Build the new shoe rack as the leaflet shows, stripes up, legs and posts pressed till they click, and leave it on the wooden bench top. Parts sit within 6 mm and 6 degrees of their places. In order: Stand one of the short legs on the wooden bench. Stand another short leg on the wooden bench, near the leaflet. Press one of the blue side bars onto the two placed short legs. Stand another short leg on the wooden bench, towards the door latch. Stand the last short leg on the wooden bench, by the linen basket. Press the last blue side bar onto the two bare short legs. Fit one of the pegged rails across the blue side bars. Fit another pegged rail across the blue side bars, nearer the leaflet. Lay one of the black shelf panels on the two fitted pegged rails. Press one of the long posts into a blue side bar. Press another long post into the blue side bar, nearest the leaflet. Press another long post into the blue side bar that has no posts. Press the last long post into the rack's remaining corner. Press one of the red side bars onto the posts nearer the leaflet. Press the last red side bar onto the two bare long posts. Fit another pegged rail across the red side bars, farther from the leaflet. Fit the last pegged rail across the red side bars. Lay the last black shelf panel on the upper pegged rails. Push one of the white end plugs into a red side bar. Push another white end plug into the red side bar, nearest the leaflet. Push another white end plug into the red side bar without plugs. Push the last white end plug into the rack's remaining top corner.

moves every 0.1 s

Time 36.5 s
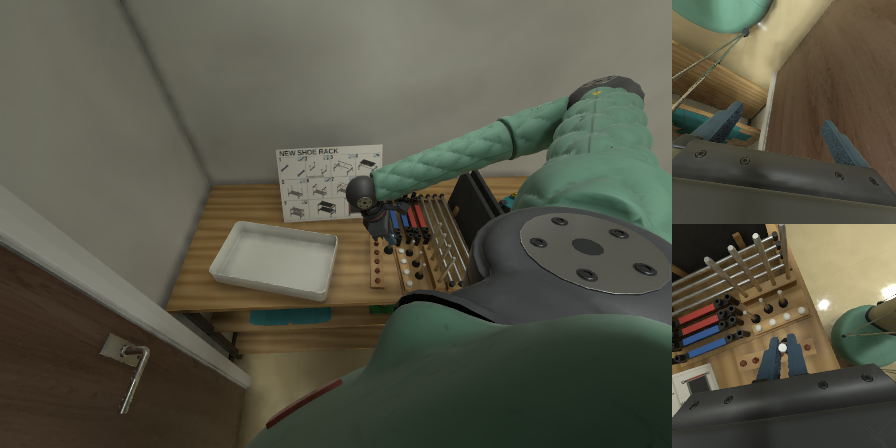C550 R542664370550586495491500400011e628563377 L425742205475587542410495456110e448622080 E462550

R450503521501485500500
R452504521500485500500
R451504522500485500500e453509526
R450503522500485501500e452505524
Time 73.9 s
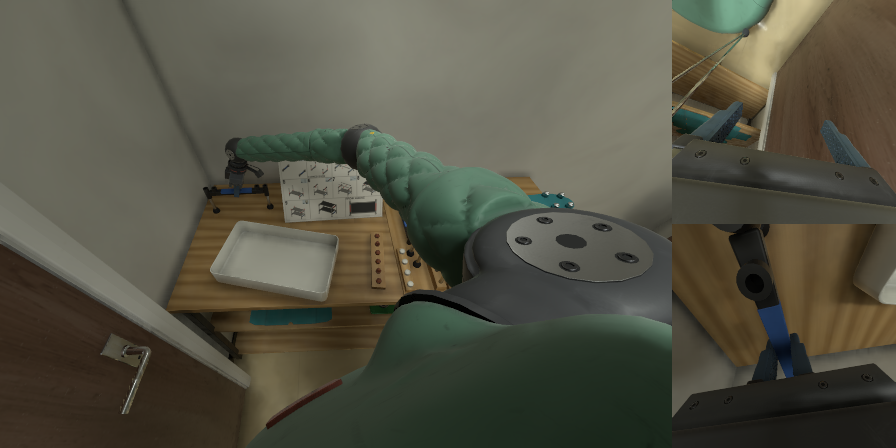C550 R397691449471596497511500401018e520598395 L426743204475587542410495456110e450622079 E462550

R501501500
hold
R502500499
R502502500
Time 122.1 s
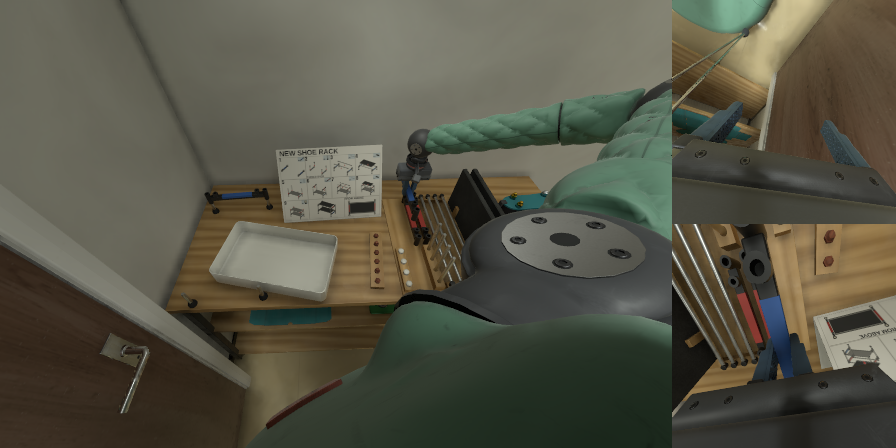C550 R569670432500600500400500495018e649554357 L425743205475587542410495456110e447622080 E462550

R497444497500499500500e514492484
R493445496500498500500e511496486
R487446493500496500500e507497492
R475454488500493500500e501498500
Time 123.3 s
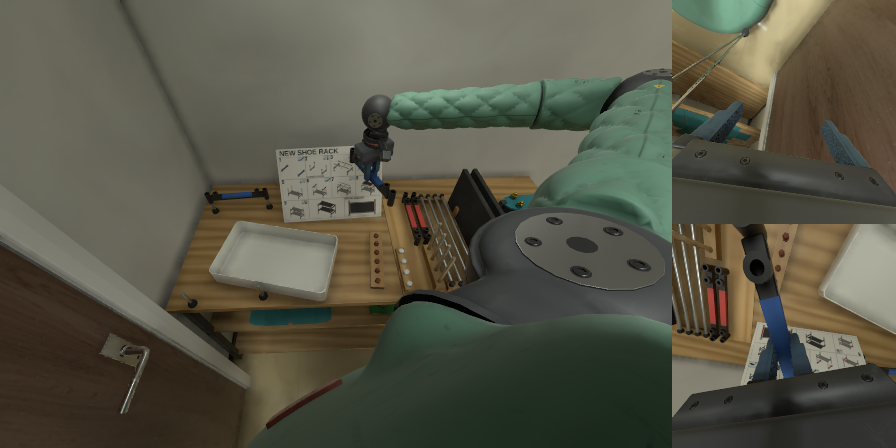C550 R526640413500600501412500452018e639557368 L425742205475587542410495456110e447622080 E462550

R449507477500485500500e468509529
R450506477500485500500e466511528
R452508476500486500500e463512527
R450508477500485500500
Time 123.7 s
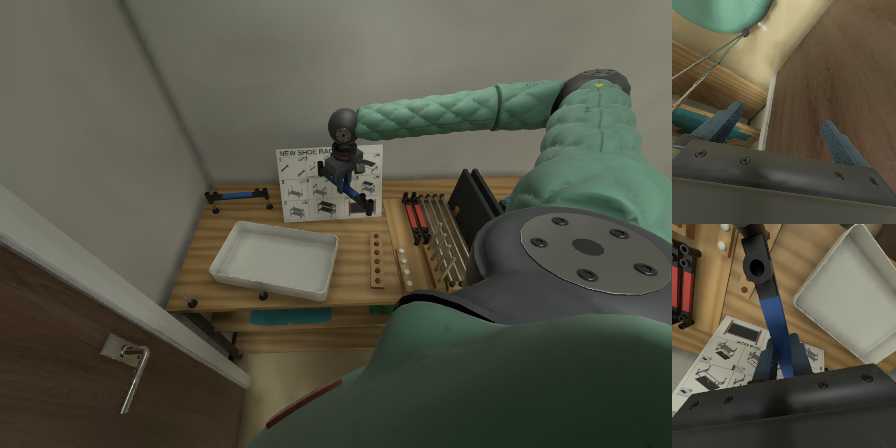C550 R504644403500600501425501434018e624562380 L425742205475587542410495456110e448622080 E462550

R450508477500485500500
R451508477500486501500
R452508477500486501500
R451507477500485500500e452512522
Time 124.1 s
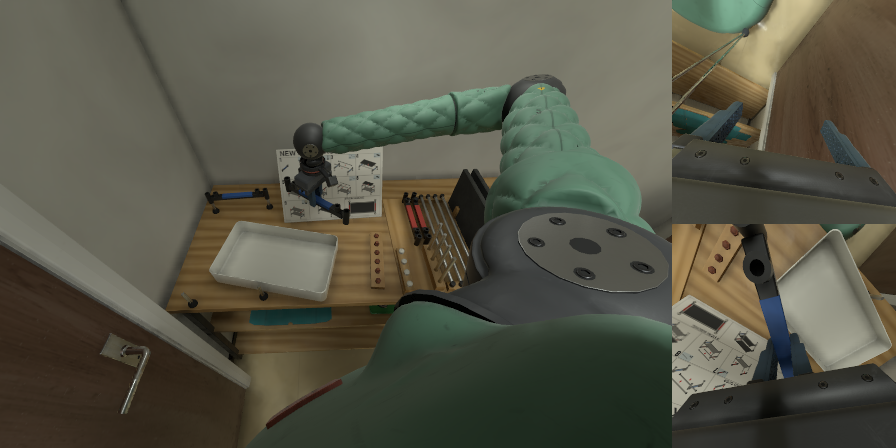C550 R482649393500600500442500419018e605568391 L425743205475587542410495456110e448622079 E462550

R450507477500485500500e448510521
R450507477500485500500e447512518
R450507477500485500500e447511516
R451508477500486500500
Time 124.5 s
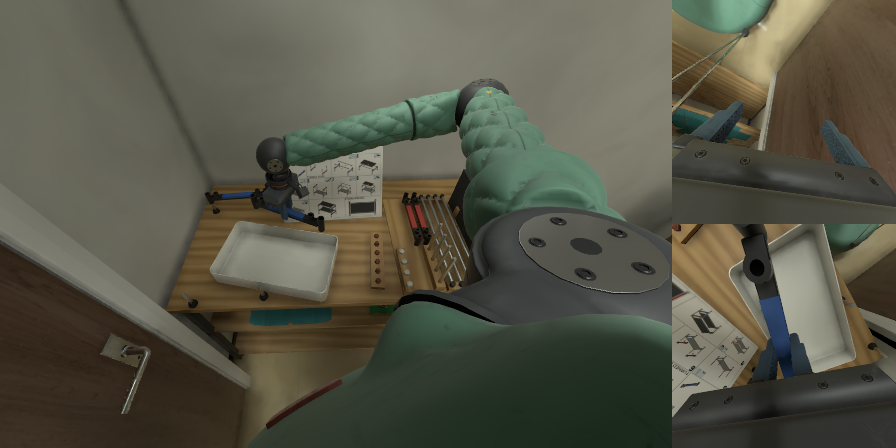C550 R460653384500600500462500407018e582573399 L426743205475587542410495456110e449622079 E462550

R451507477500486501500
R451508476500485501500
R451508477501485500500e443509506
R451508478501485500500e442506504
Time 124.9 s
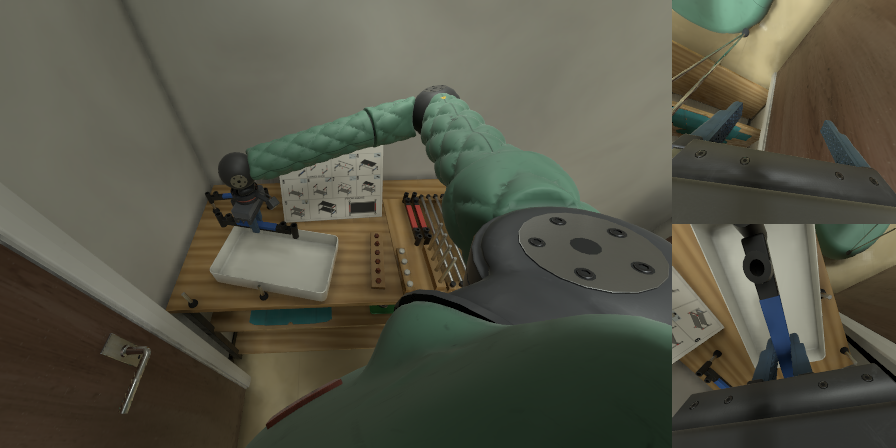C550 R439657374500600500484500401018e558578403 L426743205475587542410495456110e449622079 E462550

R451507478500485501500
R453507477500486501500
R457506480500487500500
R468505485500490500500
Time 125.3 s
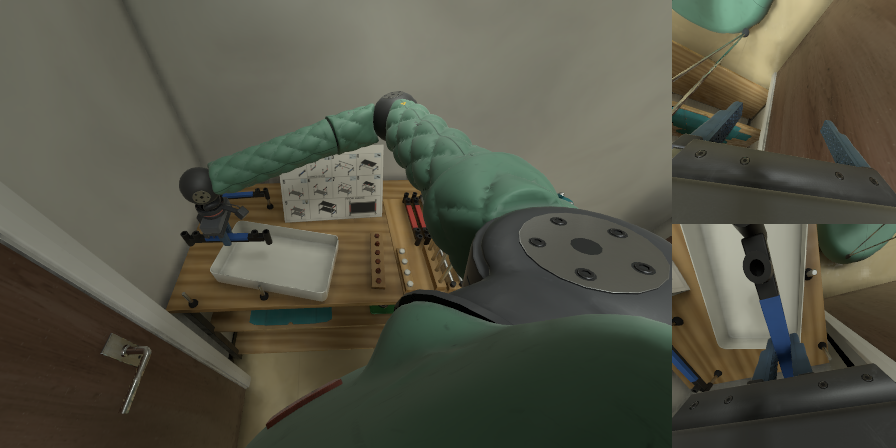C550 R418660365500600500505500400018e536582402 L426743205475587542410495456110e450622079 E462550

R479503490500494501500
R491500495500497501500
hold
hold
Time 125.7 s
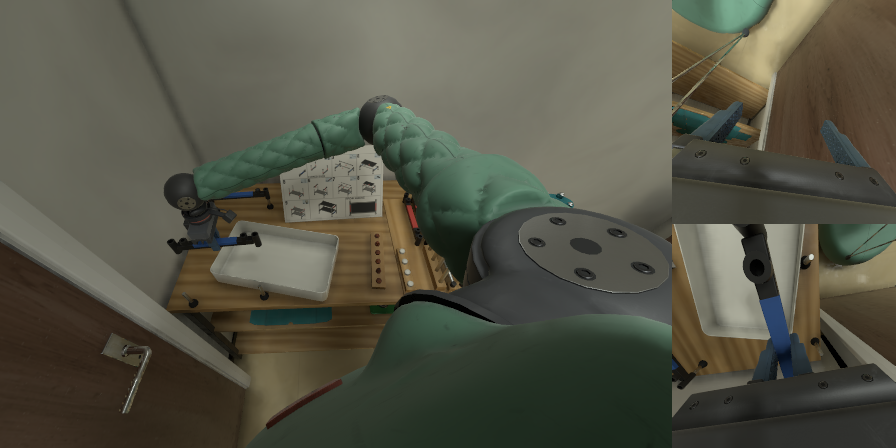C550 R413662363500600500511500401018e530583402 L426743205475587542410495456110e450622079 E462550

hold
hold
hold
R502499500
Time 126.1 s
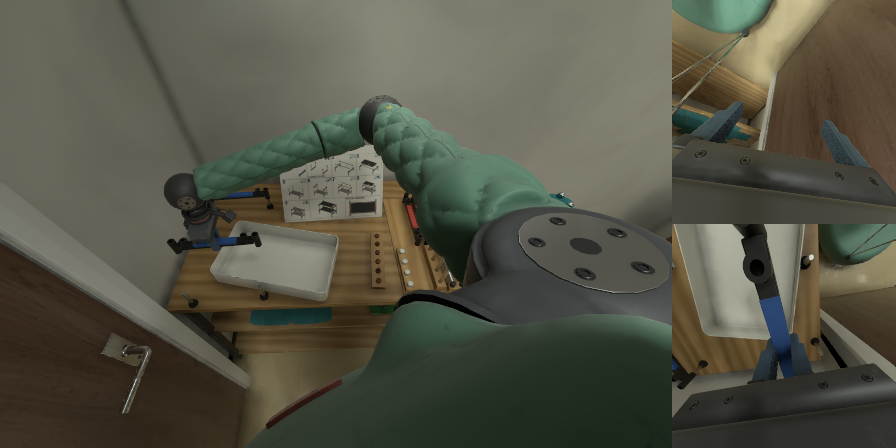C550 R412662363500600500511500401018e530583401 L426743205475587542410495456110e450622079 E462550

hold
hold
R502498500
hold
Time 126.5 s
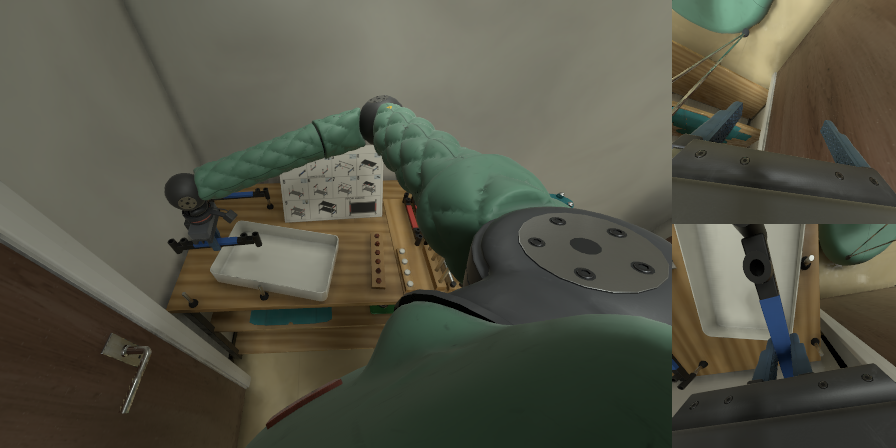C550 R413662363500600500511500401018e530583401 L426743205475587542410495456110e450622079 E462550

hold
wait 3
R500506493e494501499
R499514486
R498523477500500499500
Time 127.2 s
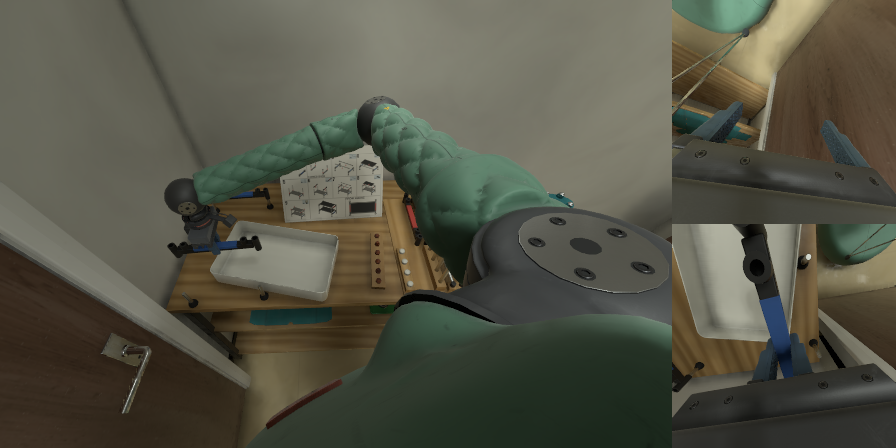C550 R412665360500600500511500401018e528584401 L426743205475587542410495456110e450622079 E462550

R497530471
R497534468500500499500
R497534468
R498530475500500499500e483517491
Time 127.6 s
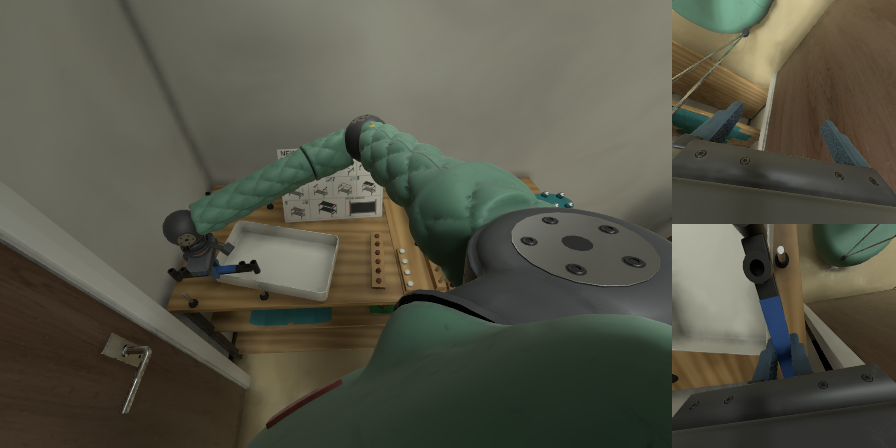C550 R411680347502600500511500401018e521594397 L426743205475587542410495456110e450622080 E462550

R500523486e488512493
R501519494
R501514499
R501506500
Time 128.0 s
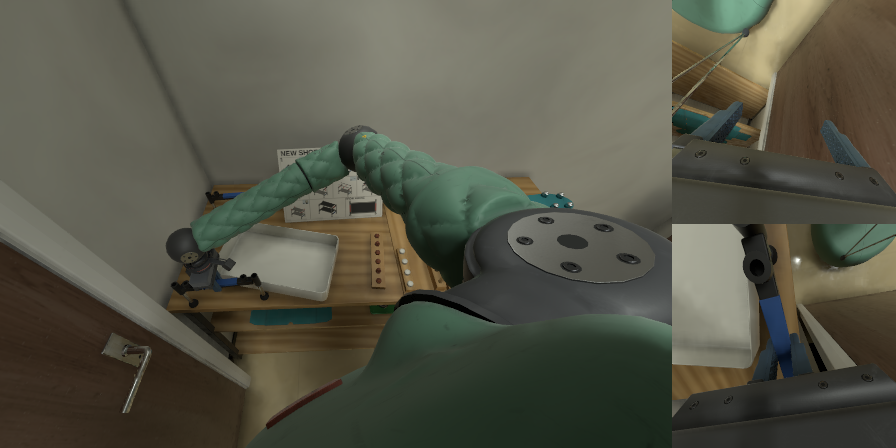C550 R410689343503600500511500401018e518599395 L426743205475587542410495456110e450622080 E462550

R502501500
hold
hold
R501499500
R501501500
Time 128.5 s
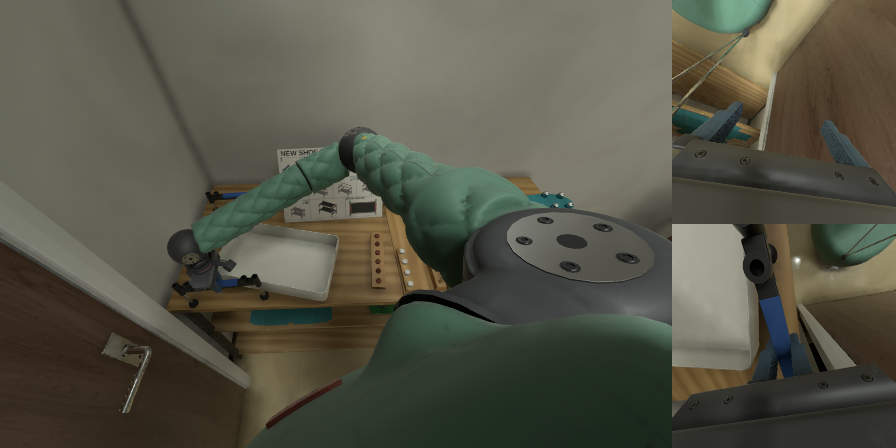C550 R410690343503600500511500401018e518600395 L426743205475587542410495456110e450622080 E462550

R501502500
R501502500
R501502500
R502501500
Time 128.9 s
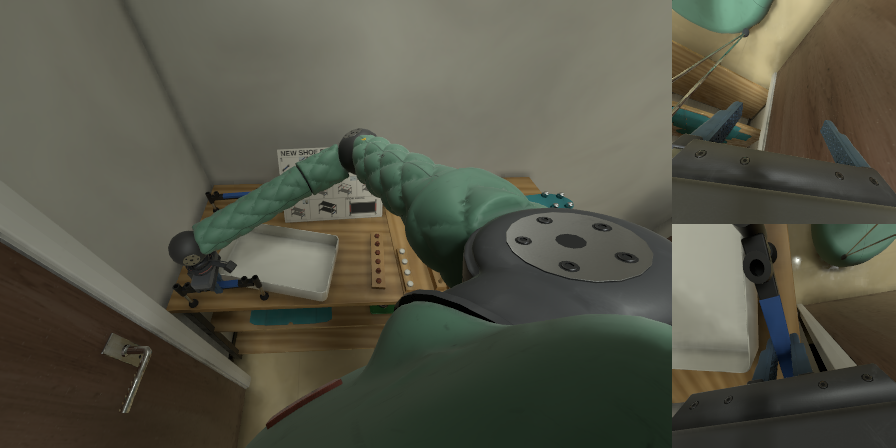C550 R410692343503600500511500401018e518600394 L426743205475587542410495456110e450622080 E462550

R502500500
R502501500
R501502499
R501503499
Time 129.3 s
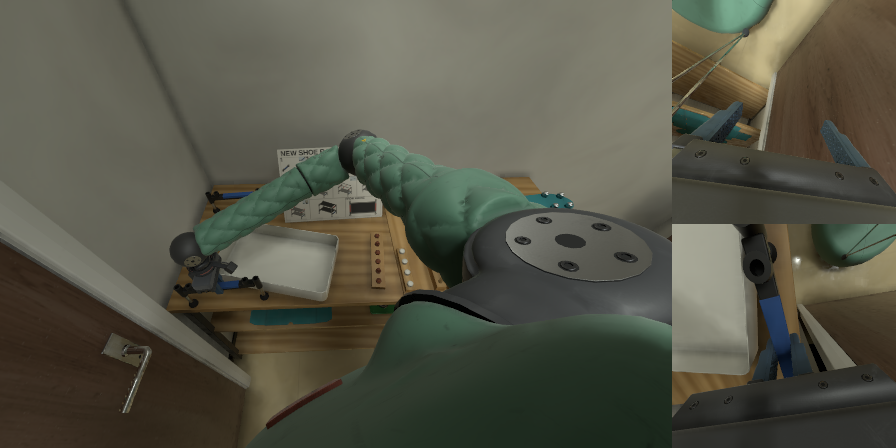C550 R410693343503600500511500401018e518601394 L426743205475587542410495456110e450622080 E462550

R502504500500501501500
R502504500500500502500
R501504500500500502500
R501504500500500502500
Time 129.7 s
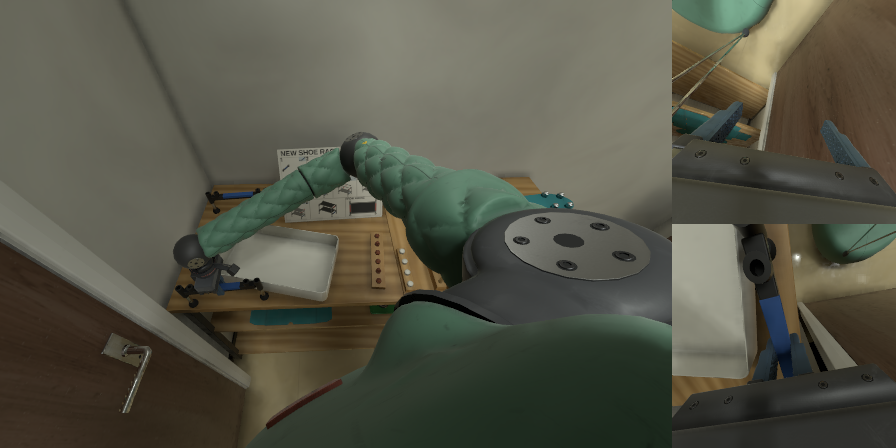C550 R410695343501600500510500401018e519603393 L426743205475587542410495456110e450622080 E462550

R501503500
R501502499
hold
hold
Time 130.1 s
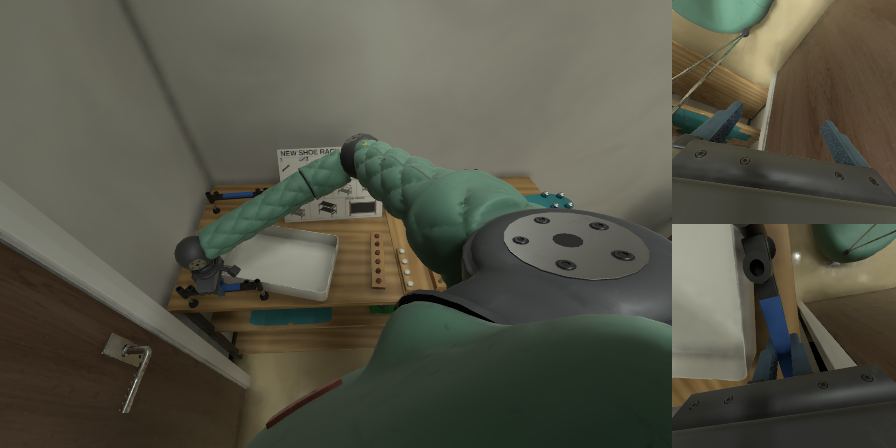C550 R410696343500600500511500401018e519603393 L426743205475587542410495456110e450622080 E462550

R501499500500500500512
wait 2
R502499500
R502499500
hold
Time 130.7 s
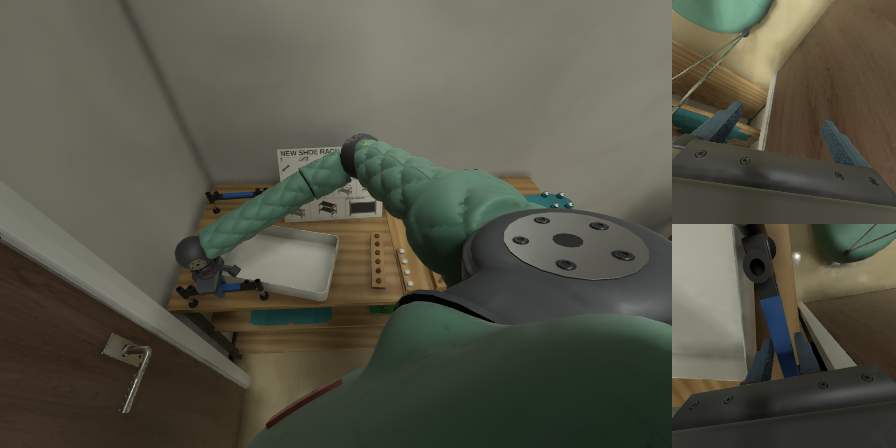C550 R410697343500600500511500401030e519603393 L426743205475587542410495456110e450622080 E462550

hold
R501488500
R501477500
R500467500e499482507
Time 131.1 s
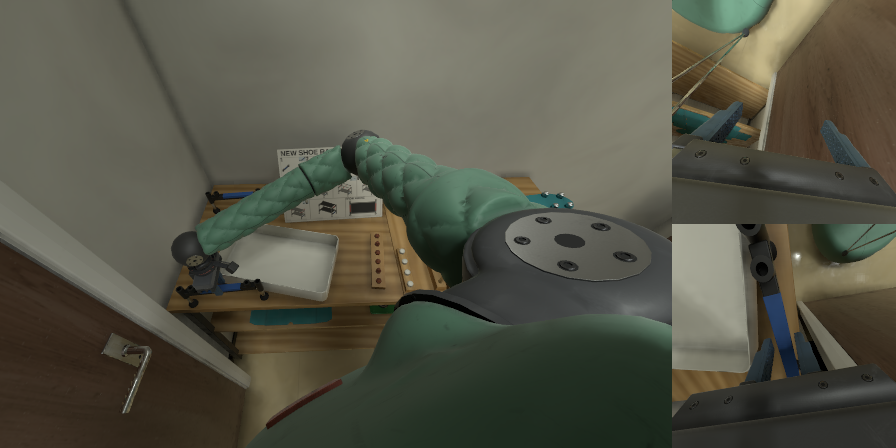C550 R410690343500600500511500401030e520601394 L426743205475587542410495456110e450622080 E462550

R499465499500499500497
R494471499500495500500
R490484499500491500500
R484493498500486500494
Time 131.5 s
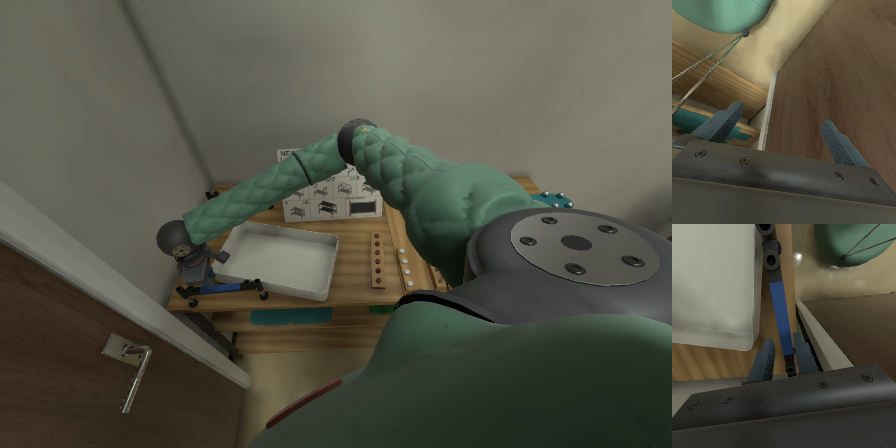C550 R406680343500600500521500402021e517595396 L426743205475587542410495456110e450622080 E462550

R479497497500483500489
R477499496500482500500
R478499497500482500494
R477498497500481500500
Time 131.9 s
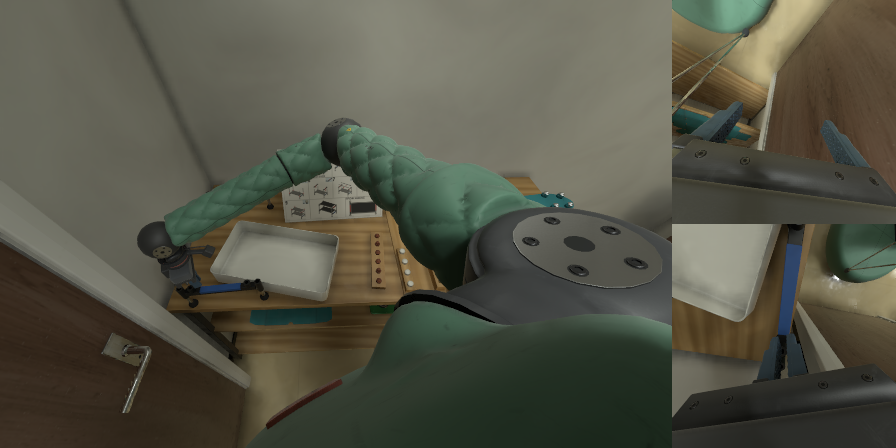C550 R396680342500600500547500412010e507593394 L426743205475587542410495456110e450622080 E462550

R478498497500482501500e474494493
R478499497500482501500
R477499497500481500490
R480500497500483500500
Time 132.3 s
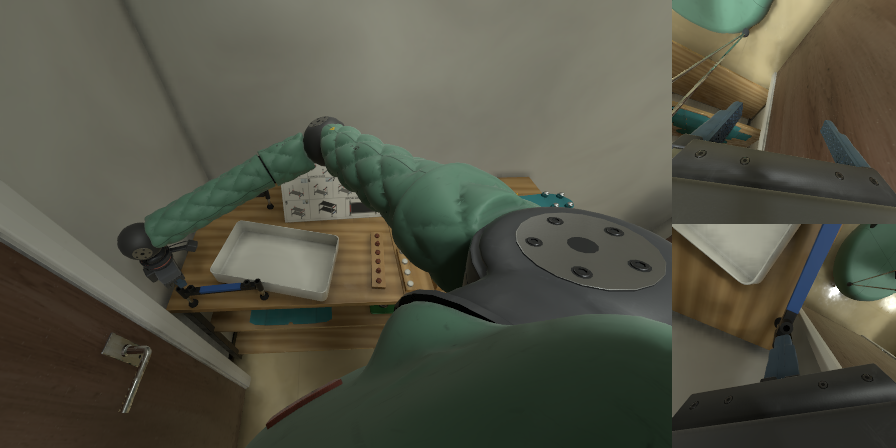C550 R385680340501600500570499428000e497591391 L427742205475587542410495456110e450622080 E462550

R484501498500487501500
R490507499500491501500
R496513499501495500500
R499515499
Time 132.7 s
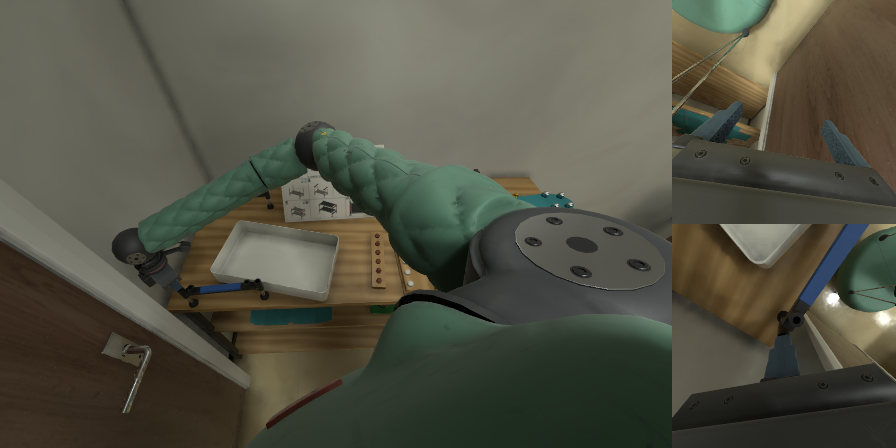C550 R381685340500600500578500437000e492592388 L427742205475587542410495456110e451622080 E462550

R501513500
R502512500
R502515500e497507496
R502516500e497507496
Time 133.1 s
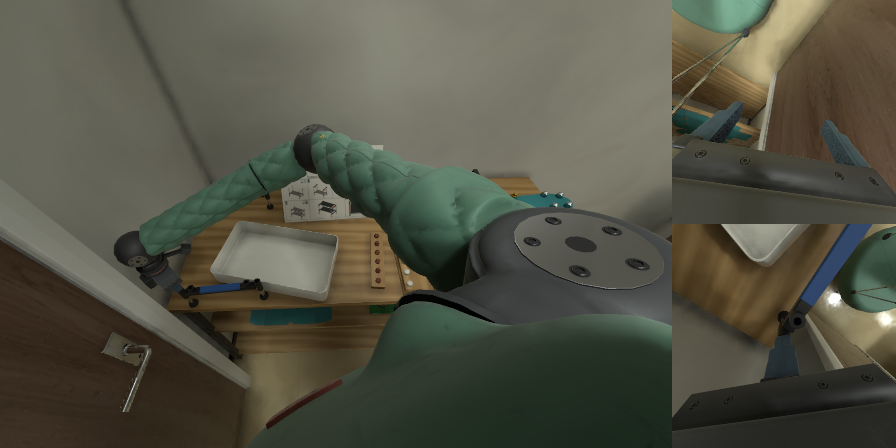C550 R380687341500600501578501437000e490594388 L426743206475587542410495456110e449622081 E462550

Re498508496
hold
hold
hold
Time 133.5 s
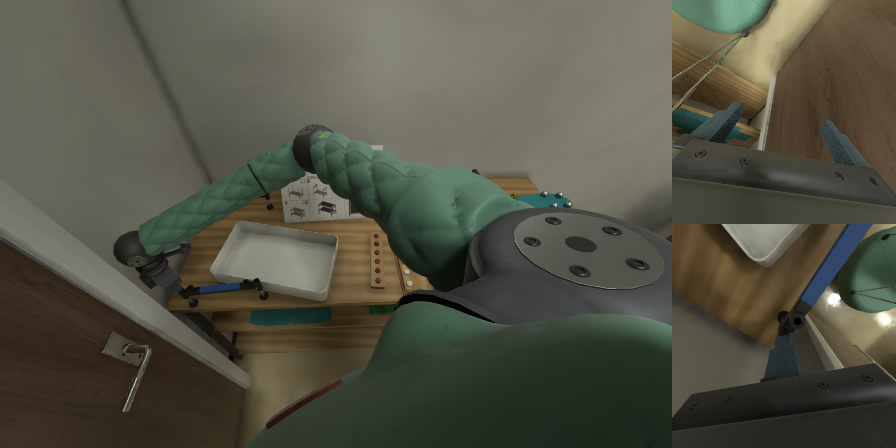C550 R380687341500600501578500437000e489594388 L426743206475587542410495456110e449623081 E462550

R503505500
R504494500
R507483500
R513475501
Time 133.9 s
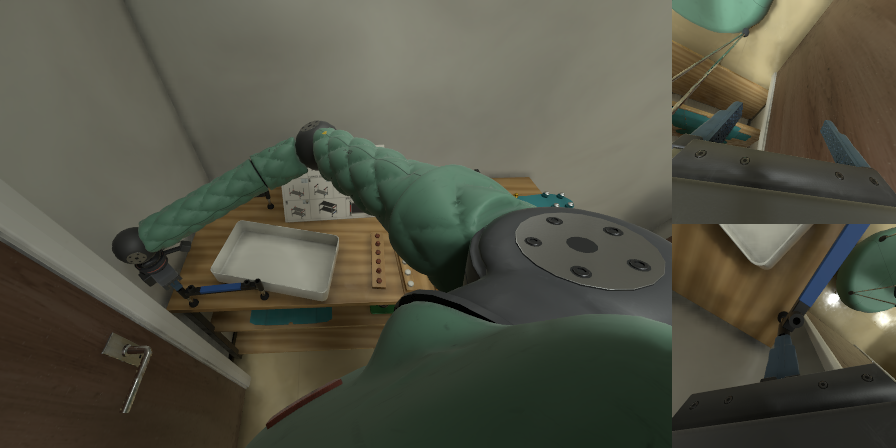C550 R383683340500600500578500437000e493592388 L427743205475587542410495456110e451622080 E462550

R527481501e519488512
R540492503e529493514
R549497505e538497515
R554500506e543498515
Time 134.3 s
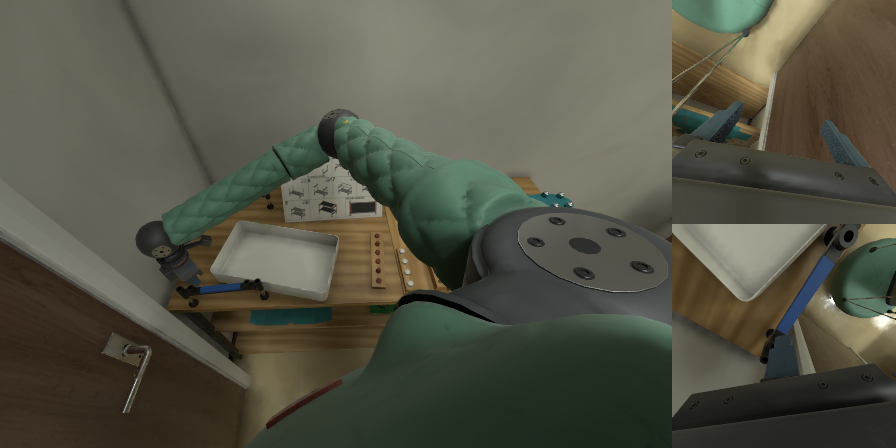C550 R400679342500600501578501437000e505588395 L427742205475587542410495456110e450622080 E462550

R556501507e546497514
R556501506e547497512
R556500506e549495511
R555501505e549496509
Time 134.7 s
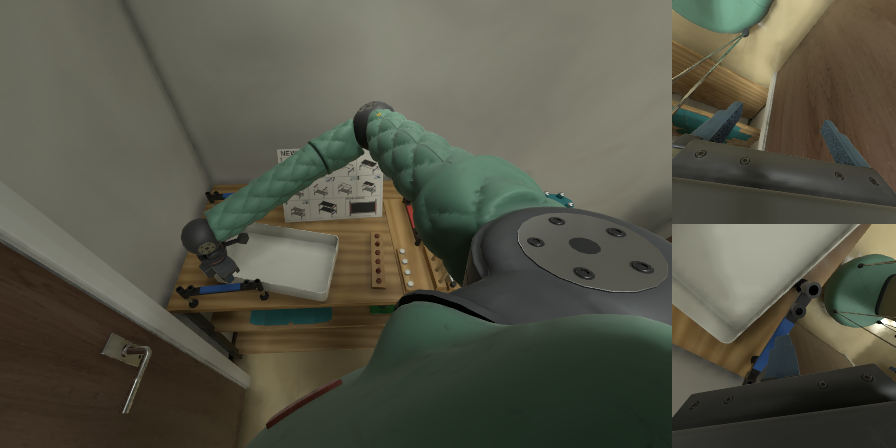C550 R424680345500600501578501437000e527586400 L426743205475587542410495456110e450622079 E462550

R549501505e544497506
R542502504e537496504
R528508503
R513515501
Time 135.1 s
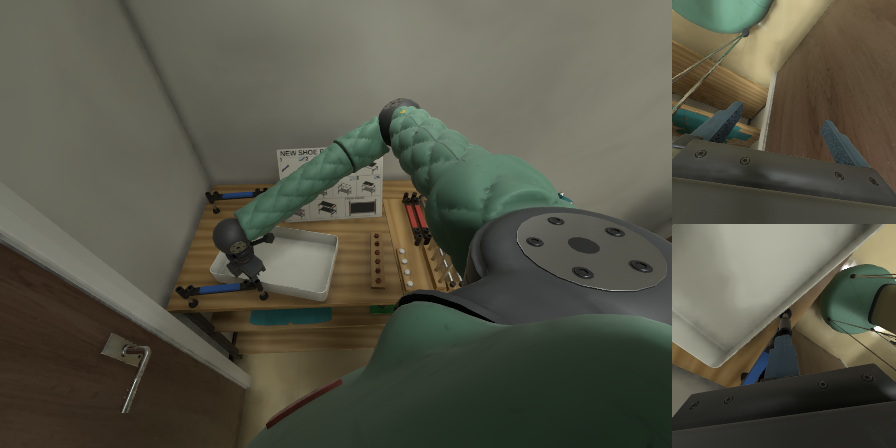C550 R438683346500600501578501437000e542585402 L426743205475587542410495456110e449622080 E462550

R505517500
R501515500
R500512500
R501514500
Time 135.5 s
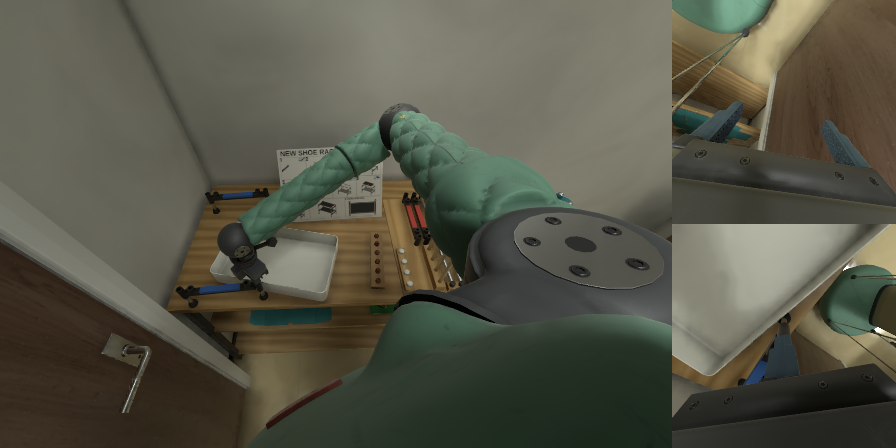C550 R439687347500600501578500437000e543588402 L426743205475587542410495456110e449622080 E462550

R501515500
hold
hold
R501505500
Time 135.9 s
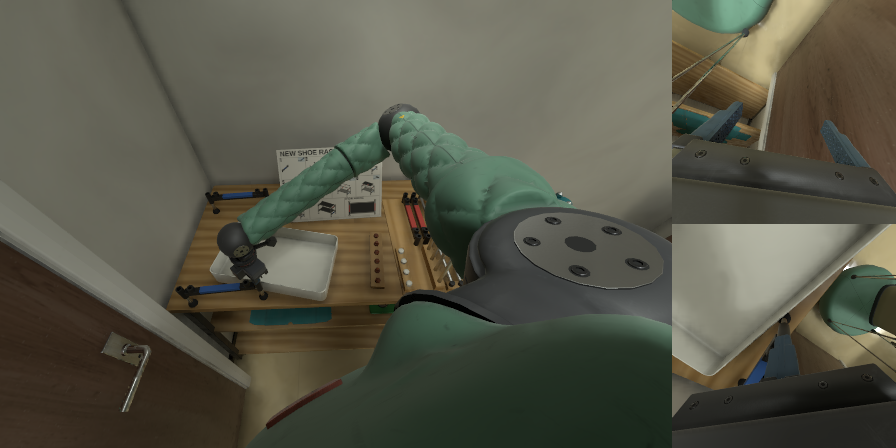C550 R438687347500600501578500437000e542588402 L425743206475587542410495456110e448623081 E462550

R502495500
R505484501
R510476503500499501522
R521482506500497501500e523484504
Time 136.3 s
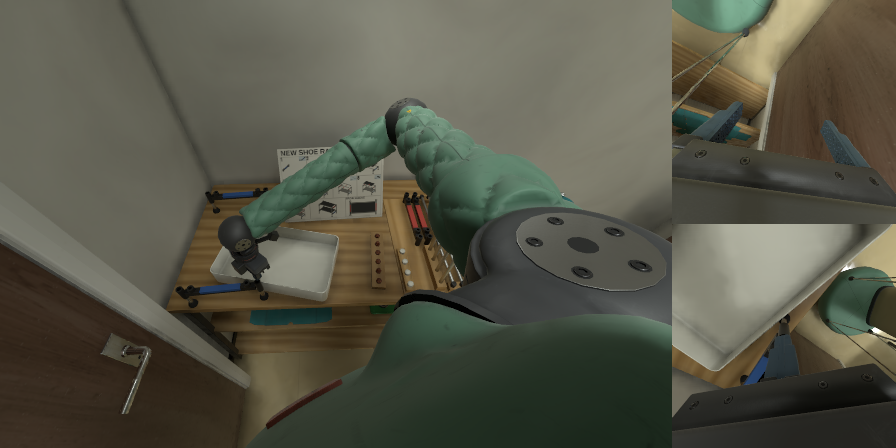C550 R442680348500600500579500438000e547585402 L426742205475587542410495456110e450622079 E462550

R533493512500496500500
R541500517500495500500
R547502520500494500500
R549503522500494500500e551487495
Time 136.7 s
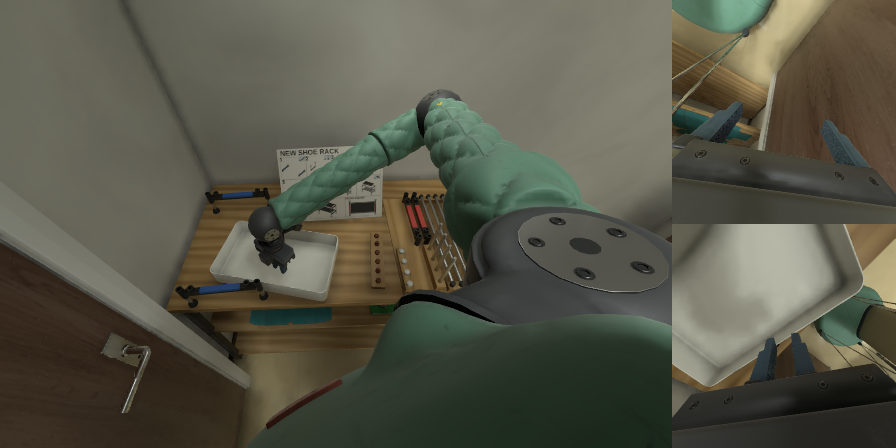C550 R460681356500600500583500445022e564580402 L426742205475587542410495456110e449622080 E462550

R549503522500494500500e551486493
R550503522500494499500e551488490
R549503520500493499500e550489488
R549503520500493500500e550486486
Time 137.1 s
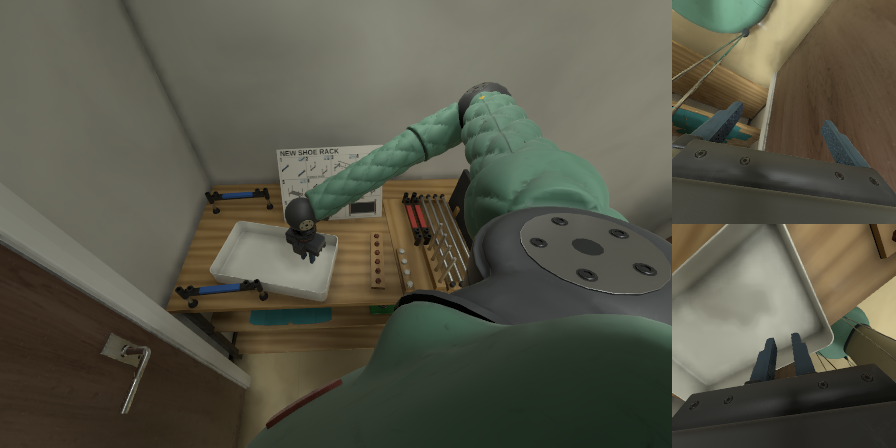C550 R481683365500600500589500454022e587574398 L426743205475587542410495456110e449622079 E462550

R550503521500494500500
R548502521500494500500
R548503520500494500500
R548503520501494499500
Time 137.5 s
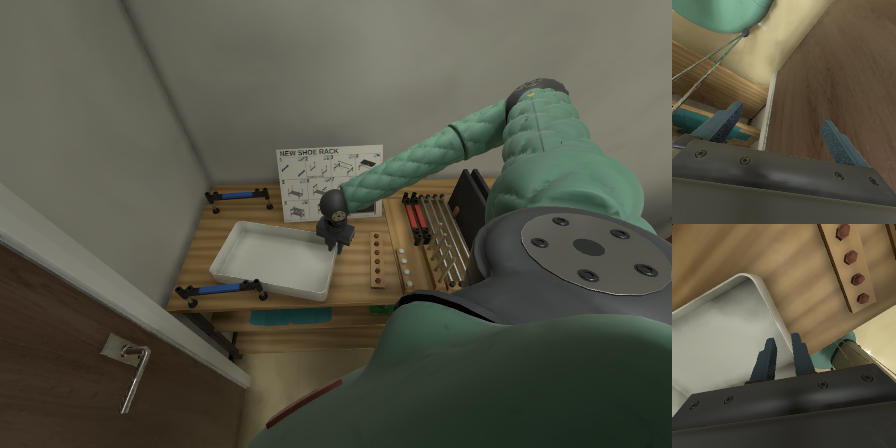C550 R503684375500600500592500462022e609569389 L425742205475587542410495456110e448622080 E462550

R548502520501494499500
R548502521500494500500
R549503521500494500500
R547503519500493500500
